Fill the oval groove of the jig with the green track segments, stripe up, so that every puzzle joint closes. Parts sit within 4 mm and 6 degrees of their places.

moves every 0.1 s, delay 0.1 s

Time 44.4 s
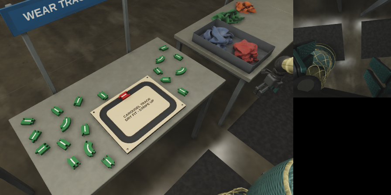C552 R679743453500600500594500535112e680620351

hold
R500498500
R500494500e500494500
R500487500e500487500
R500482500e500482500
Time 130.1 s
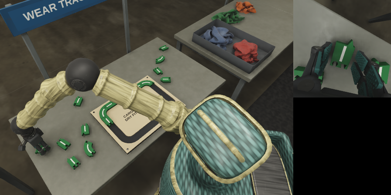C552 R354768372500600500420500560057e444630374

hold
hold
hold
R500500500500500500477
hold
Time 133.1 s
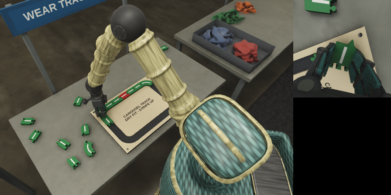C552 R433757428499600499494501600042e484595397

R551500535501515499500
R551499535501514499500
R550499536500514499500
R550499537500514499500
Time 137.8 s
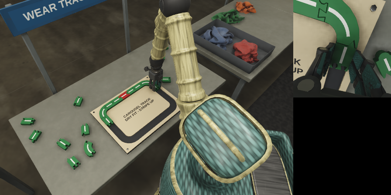C552 R513766487500600500573500568049e525598439

hold
hold
R500495499
R499489499
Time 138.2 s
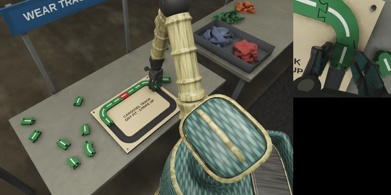C552 R513766487500600500573500568057e525598439

R494484497500499500500
R488482495500498500500e492490482
R479487492500496500500
R470494489500494500500
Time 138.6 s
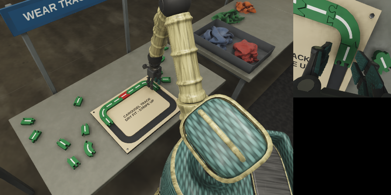C552 R509759485500600500572500570057e524595433

R459498486500494500500
R451499484500494500500
R446499481500494500500
R443499480500494500500
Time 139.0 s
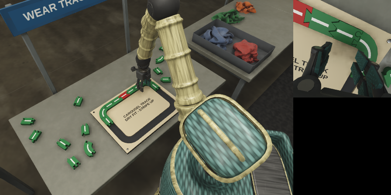C552 R490758479500600500565500576057e514594427

R441499480500493501500
R440500480500493501500
R440500480500494501500
R440499480500494501500
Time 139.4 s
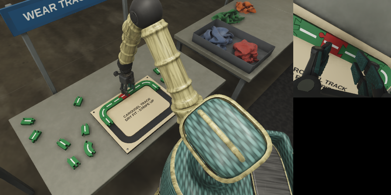C552 R465759469501600500557499582057e498596418

R441499480500494501500
R441499480500494501500
R441499480500493501500
R440499481500493501500e471513483
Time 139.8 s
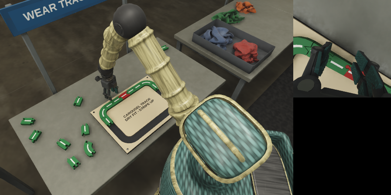C552 R438758460501600501549499587057e484600410

R440499480499494501500e471514482
R441500480499494501500e473516484
R441500481500494501500e474517485
R441499481500494501500
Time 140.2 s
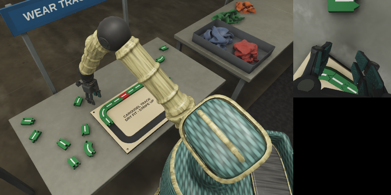C552 R412758451500600500540500592057e471607401

R441499480500494501500
R441500480500494501500
R441500481500493501500
R441499481500493501500
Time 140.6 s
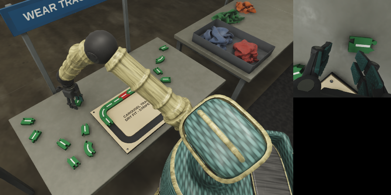C552 R386758442501600500531500595057e459616394

R441499481500494501500
R441500481500494501500
R441500481500494501500
R441499481500494501500
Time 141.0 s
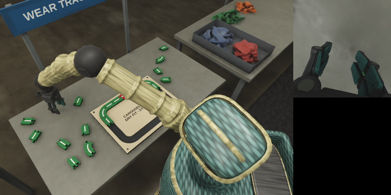C552 R360758433500600500522500598057e448628390

R441499481500494501500
R441500481501494501500e475545491
R445501483501493501500e476548493
R450501484500493501500e479550498
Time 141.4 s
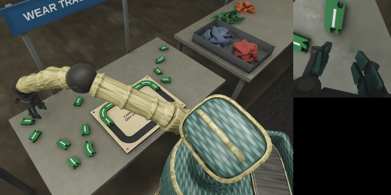C552 R331758423501600500511500599057e435652385

R458502487500494501500
R468505491500495501500
R478507494500496501500
R487506497500497501500
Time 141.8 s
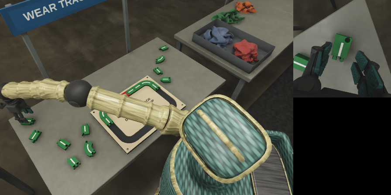C552 R318760418501600500504500600057e429668385

R495504499
R499503500
hold
hold
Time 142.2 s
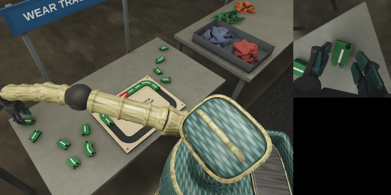C552 R315762417500600500502500600057e428675386

hold
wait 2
R501500501
hold
R500499501
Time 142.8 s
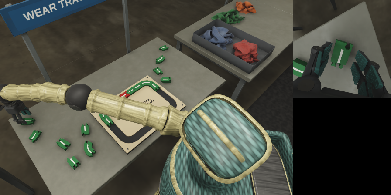C552 R315762418500600500502500600057e428675386

R500499500
hold
hold
R500503499
R500507498
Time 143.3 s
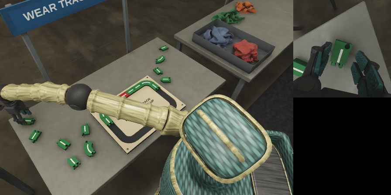C552 R315763418500600500502500600057e428675386

R500511497
R501512498
R501511499
R500507500
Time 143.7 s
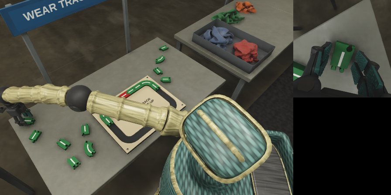C552 R316767417500600500502500600057e427677386

R500503500
hold
R500500499
hold
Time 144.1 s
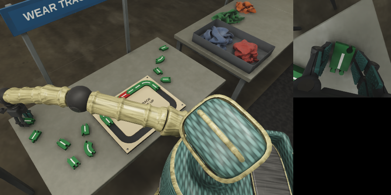C552 R316769417500600500502500600057e427678386

R500500500500500500477
R500499500
hold
hold
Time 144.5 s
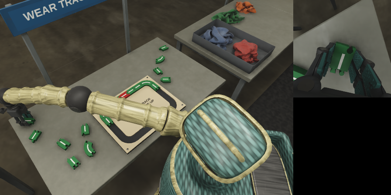C552 R315769417500600500502500600042e427679386

R500498499
R501492500
R503485500500501500500
R507478501500507500500
R513475503500513500500
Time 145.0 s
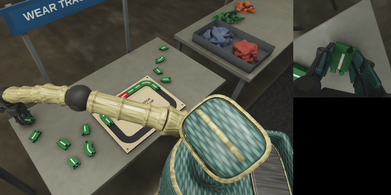C552 R316765417500600500504500600042e428672386

R523479506500520500500
R533487509500526500500
R544494511500529500500
R553497514500530499500e518451487
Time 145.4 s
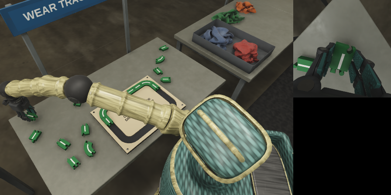C552 R325758420499600500531500595042e432657384

R559498516500531499500
R561499516500531499500
R562499516500530499500
R562499517500530499500
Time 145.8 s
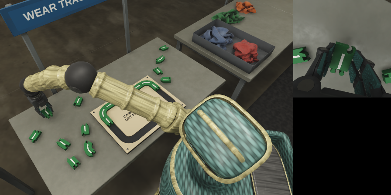C552 R350757427499600500571501570042e441636379

R562499517500531499500
R562500517500531499500e515477490
R562500517500531499500e514480490
R562500516500530499500e513482493
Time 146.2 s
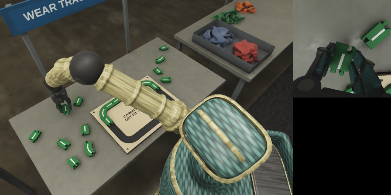C552 R378757435499600500595501530042e450622376

R562499516500530499500
R561499517500531499500
R561500517499531499500
R561500517499530499500
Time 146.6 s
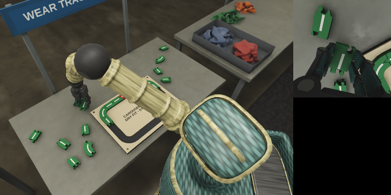C552 R408757443499600500597501477042e458612375

R562500517500530499500
R561499516500531499500e508493502
R561500516500531499500
R561500517500530499500
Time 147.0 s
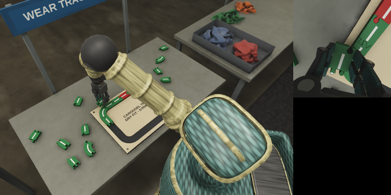C552 R432757450499600500580501440042e462608377

R562500518500530499500
R562500517500530499500
R561500516500531499500
R560500517500531499500e505500518
